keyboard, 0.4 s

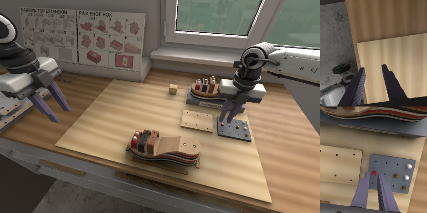R 264 416 353, 0 100 -1, 97 0 -25, 18. L -333 330 304, 0 100 0, 24 0 97, 40. Base. Camera 481, 0 70 71, 100 0 0

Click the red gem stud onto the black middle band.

R> d1 f5
